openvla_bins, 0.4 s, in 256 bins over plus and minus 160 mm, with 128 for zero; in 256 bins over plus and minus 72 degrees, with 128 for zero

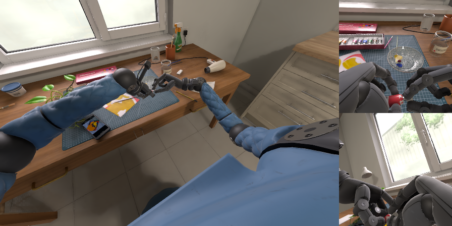R -67 -119 563, -81 58 0, -58 -81 6, 3, tips 17 36 123, 24 55 124, 6 56 124, -13 42 57. L -94 -96 571, 55 33 77, 65 40 -64, 6, tips 18 -30 107, 25 -60 109, 6 -45 63, -14 -43 57. Camera 477, 0 -63 -78

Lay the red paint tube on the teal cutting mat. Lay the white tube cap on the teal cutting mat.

128 129 128 153 110 128 0 128 128 128 128 128 128 128 128 128 128 128 128 129 128 128 118 136 128 0 128 127 128 128 129 127 128 128 127 128 128 128
